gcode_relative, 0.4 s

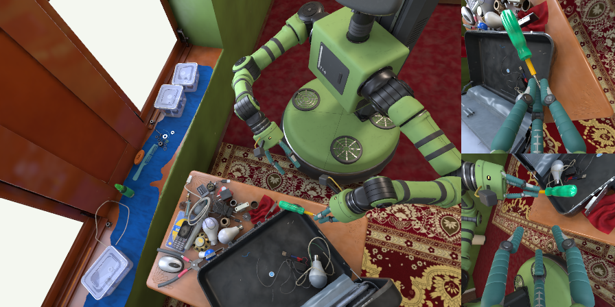R 427 221 197, -19 81 -56, 97 5 -25, 55. L 429 398 138, 51 -17 -84, -70 -65 -30, 8. Camera 624 505 1042, -5 -44 -89, -88 44 -17

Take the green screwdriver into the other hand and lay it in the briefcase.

T1 G91 G1 X-0.2 Y-0.4 Z-0.2
T2 G91 G1 X37.6 Y-3.3 Z-14.9 A-0.1 B2.3 C15.8 S0.1
